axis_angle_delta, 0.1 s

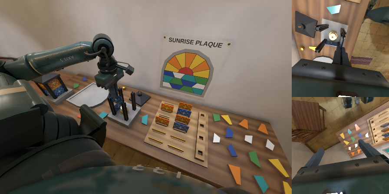R 373 -304 393, 0 0 -100, 0 100 0, 110. L 297 396 191, -1 0 -100, -98 -22 1, 3. Base. Head 39 42. Camera 94 52 519, 57 46 -67, 63 -78 0

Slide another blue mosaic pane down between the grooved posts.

right position: 0.0 0.0 0.0
left position: 0.0 0.0 -2.9; rotation: -0.17 -0.98 0.13 0.1; gripper: 0.0
base: 0.0 0.0 0.0
